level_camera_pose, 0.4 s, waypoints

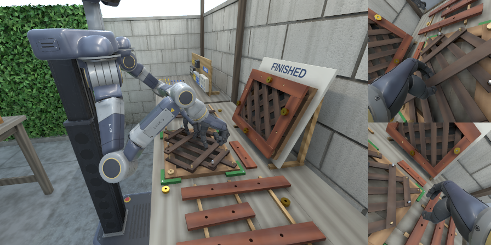R 95 363 571, 1 100 0, 96 -1 29, 41, tips 14 19 124, 24 74 126, 6 75 125, -10 40 66, -22 40 59. L 23 464 817, 3 100 2, -79 1 62, 26, tips 15 -25 124, 24 -66 125, 7 -66 125, -10 -43 56, -22 -42 50. Base. Camera 536, -2 43 90, 100 4 0
R524591393501600500596499529041t500500500i500500500m500500500r500500500l500500500 L506616454503600502421501562026t500500500i500500500m500500500r500500500l500500500 B500500500

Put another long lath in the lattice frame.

Ri500501500l500500499 L506620455503600502421501562011t500489498i499505499m500506498r500501500l501500500
